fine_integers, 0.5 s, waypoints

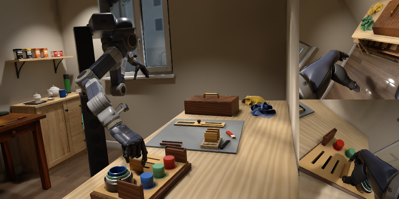R -39 -697 69, 5 0 -100, 61 -79 3, 33, tips 15 14 125, 16 79 125, 6 45 63, -11 43 56, -22 42 51. L 305 333 265, 0 0 -100, -97 -25 0, 96, tips 15 12 123, 21 -106 124, 4 -106 125, -13 -107 122, -28 -104 102. Base. Camera -220 -1501 432, 29 94 -18, 95 -31 -9
-3913,-69712,6919,29572,10141,714,3286,1492,1379,12458,1551,7857,12540,628,4474,6277,-1051,4275,5563,-2198,4160,5119,30494,33306,26488,24813,-19268,-20,9600,1503,1199,12308,2111,-10567,12423,400,-10621,12530,-1256,-10690,12154,-2816,-10437,10222,0,0,0

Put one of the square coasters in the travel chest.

-3862,-69582,5779,29566,10111,669,1792,1726,3856,12019,1703,5494,12062,629,4477,6268,-1073,4304,5515,-2138,4113,5163,30513,33347,26468,24805,-19260,-32,9600,1502,1198,12309,2112,-10566,12424,400,-10619,12530,-1257,-10690,12154,-2817,-10436,10223,-1,-1,2
